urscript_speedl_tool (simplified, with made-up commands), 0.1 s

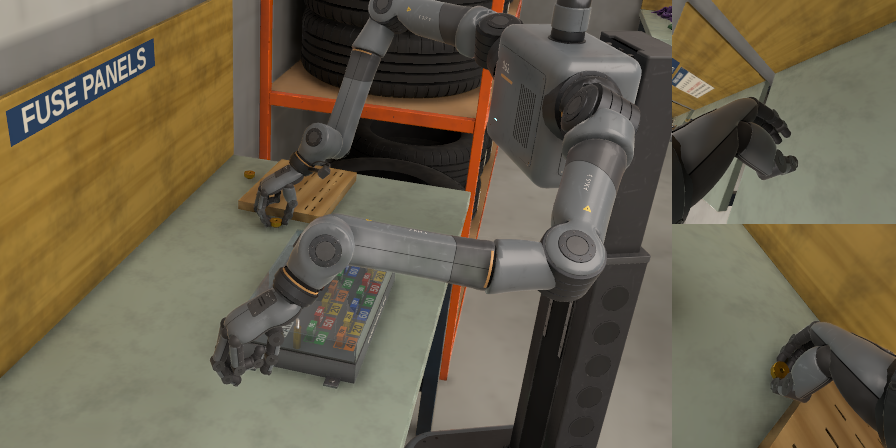R -98 853 1643, 0 100 0, -99 0 -15, 23, tips 17 26 124, 25 67 124, 6 63 125, -13 41 62. L -86 704 890, 1 100 -1, 94 -1 34, 30, tips 17 -24 124, 26 -70 125, 6 -70 124, -13 -40 67. Base. Camera 872, 2 46 89, 100 -5 0

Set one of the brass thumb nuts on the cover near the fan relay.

right: speedl(in_tool([0.007, -0.001, -0.150, -0.04, -0.01, -0.21]), a=5)
right: rq_move(234)
right: set_thumb([-0.001, 0.008, -0.009])
right: set_index([-0.001, -0.012, -0.003])
right: set_middle([0.000, 0.000, 0.000])
right: set_ring([0.000, 0.000, 0.000])
left: speedl(in_tool([0.000, 0.000, 0.000, 0.00, 0.00, 0.00]), a=5)
left: rq_move(174)
left: set_thumb([0.000, 0.000, 0.000])
left: set_index([0.000, 0.000, 0.000])
left: set_middle([0.000, 0.000, 0.000])
left: set_ring([0.000, 0.000, 0.000])
set_base([0.000, 0.000, 0.00])
